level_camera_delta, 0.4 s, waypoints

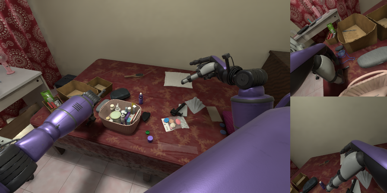R 277 427 744, -72 55 43, 44 -13 89, 122, tips 26 -19 216, 27 182 217, 10 76 130, -17 71 115, -37 68 105. L -450 832 699, 3 100 9, 96 0 -26, 12, tips 29 -55 196, 30 -109 198, 11 -76 130, -17 -71 116, -37 -69 104. Camera 860, 0 65 76, 100 -1 0

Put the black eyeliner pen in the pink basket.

R500500500500500500501t500500500i500500500m500500500r500500501l500500500 L504532498500498500501t500500500i500500500m500500500r500500500l500500500
